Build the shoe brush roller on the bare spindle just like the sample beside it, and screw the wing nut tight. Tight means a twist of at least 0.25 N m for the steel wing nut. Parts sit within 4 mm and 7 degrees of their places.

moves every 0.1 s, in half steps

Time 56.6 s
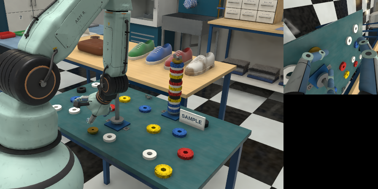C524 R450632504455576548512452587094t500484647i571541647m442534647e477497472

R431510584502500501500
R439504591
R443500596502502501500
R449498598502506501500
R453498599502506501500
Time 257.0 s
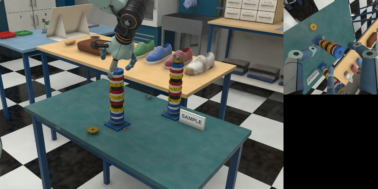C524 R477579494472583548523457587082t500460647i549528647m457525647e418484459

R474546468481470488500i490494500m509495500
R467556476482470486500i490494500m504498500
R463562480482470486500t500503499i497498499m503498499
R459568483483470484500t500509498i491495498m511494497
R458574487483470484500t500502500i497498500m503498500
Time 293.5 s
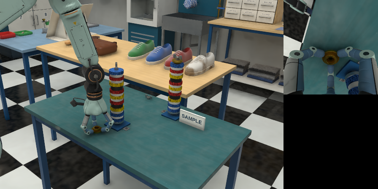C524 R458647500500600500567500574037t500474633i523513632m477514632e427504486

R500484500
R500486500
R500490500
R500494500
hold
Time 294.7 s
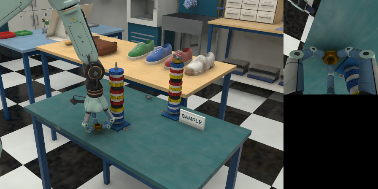C524 R460644499501600502562498578037t500474633i523513632m477514632e426502484

R525500480508470497500
R529500477508468497500
R530500480508468497500
R531500482510466497500
R534500486510466496500
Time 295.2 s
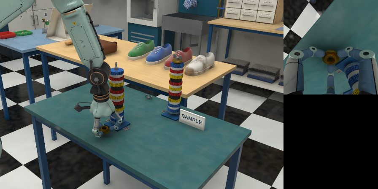C524 R467644494502600510539490591037t500474633i523513632m477514632e430503478

R534502490509466495500i492497497
R537502500509468495500
R538502507509472495500
R533504514507478494500
R524506516506484496500
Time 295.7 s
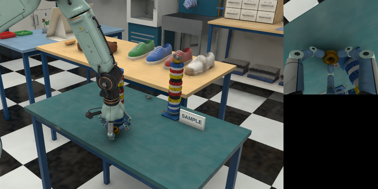C524 R477645494502598519509480598037t500474633i523513632m476513632e434507474

R512506513
R503504510
R501502507
R500502504
hold
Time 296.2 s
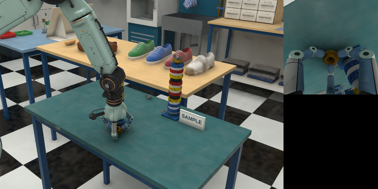C524 R479646497502598521506479598037t500474633i523513632m476513632e435509475

hold
hold
R500500500500498500500
R500502500
R500504500
R500504500
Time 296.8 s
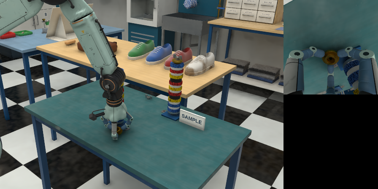C524 R479647497502598521505479598037t500474633i523513632m476513632e436509475

R500504500
R500504500
R500500500
hold
hold
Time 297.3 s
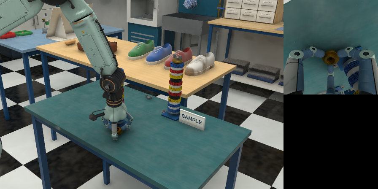C524 R479647497502598521505479598037t500474633i523513632m477514632e436510475

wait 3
Rt500504498i494497497m506497497
Rt500501499i498499499m502499499
Rt500499500i501501500m499501500
Rt500496500i503502500m497502500
Rt500495500i504502501m496502501
hold
Ri502501500
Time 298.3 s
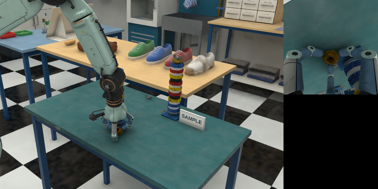C524 R479647497502598521505479598045t500470632i527515633m473516633e436510475

Rt500497501
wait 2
R499488497
R500476496
R499468493504504502500
R497468490507506505500
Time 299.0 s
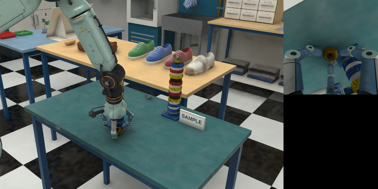C524 R478643496501598522507478597049t500467633i528516633m472516634e434506474

R496476490514512508500
R494488493521518511500
R493494495524520514500
R492494494524522514500
R492494492527522513500
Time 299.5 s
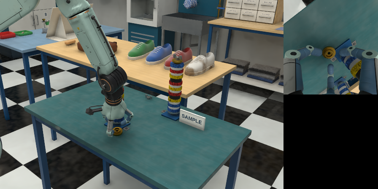C524 R477639495497592539525463589049t500467633i528516633m472516634e435505467

R492496492527522513500
R492498494526522515500
R489496495528522516500
R490496494529522514500
R492496494527522513500
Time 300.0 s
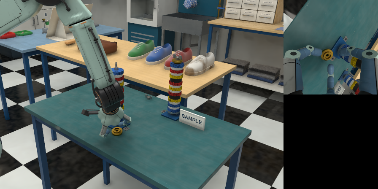C524 R474637494496580560546448572049t500467633i528516633m472516634e440509459

R489498495526524515500
R489498495526524515500
R492496494527522513500
R492498494525520513500
R491502496521516511500
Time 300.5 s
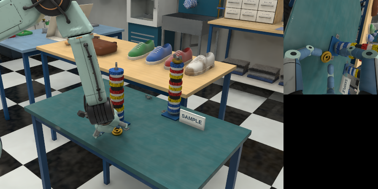C524 R472636493502562579568441544049t500467633i528516633m472516634e443514451

R494506500516512509500
R496510498509508504500
R498512499
R500510500
R500506500
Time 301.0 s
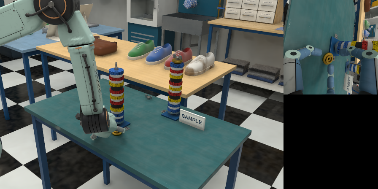C524 R471638493505555583572441535049t500467633i528516633m472516634e446519449

hold
hold
Rt500507499i498499501m502499501
Rt500502503m500500501
Rt500502503i498499501m499501501
Rt500502503i498499501m498501502
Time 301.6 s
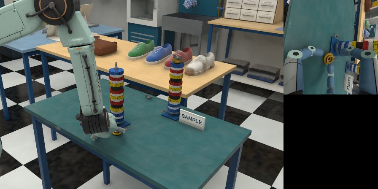C524 R471638493505555583572440535046t500470635i526515634m472516634e446519449

Rt500503502i498499501
Rt500504501i498499501
Rt500505500i498499501m499501501
Rt500505500i498499501m499501501
Rt500505500i498499501m499501501
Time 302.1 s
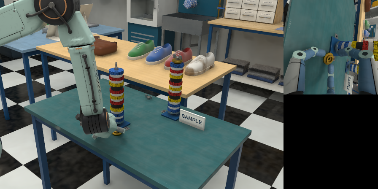C524 R471638493505555583572440535042t500476637i524514635m470517637e446519449

Rt500505500i498499501m499501502
Rt500506499i498499501m499501501
Rt500506499i498499501m498501501
Rt500506498i498499501m502499501
Rt500506498i499500501m498501501
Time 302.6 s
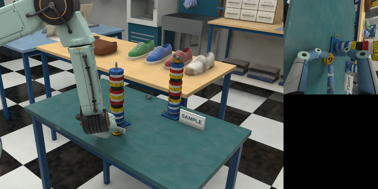C524 R471638493505555583572440535034t500486635i521512637m468518639e446519449

Rt500506498i500500501m498501501
Rt500506498i501501501m497501501
Rt500505499i501501502
Rm498501502
Ri501500501
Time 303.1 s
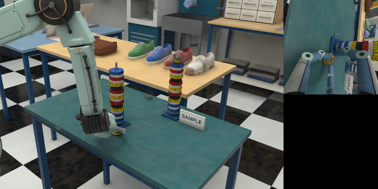C524 R471638493505555583572440535033t500495633i523513640m465520641e446519449

Ri502501501
Ri502501501m498501501
Rt500500501i502501502
Rm498501501
Rm498501501
Rt500500501i501501501
Rt500499501i501501501m498501501
R501494498t500498503i501501501
R501486498t500499503i501501501m498501501
R500474496t500500503i502500501m498501501
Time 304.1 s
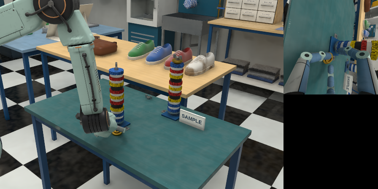C524 R471636493505555583572440535039t500493637i526515643m461522644e445518449

R498466495t500499503i502500501
R500468496t500498503m498501501
R501480498t500497503i501501501m498501501
R501490498t500497503i501501501m498501501
Rt500497503i501501501m498501501
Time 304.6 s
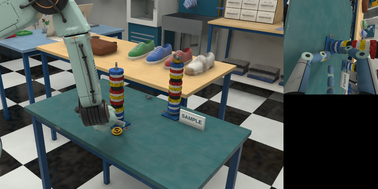C524 R471630492505556583572440535044t500490642i528516644m458524645e442512449

Rt500497503i501501501m498501501
Rt500497502i501501501m498501501
Rt500497502i501501501m498501501
Rt500489505i507504503m495503502
Rt500471507i519511505m488508502
Rt500450505i532518503m480512501
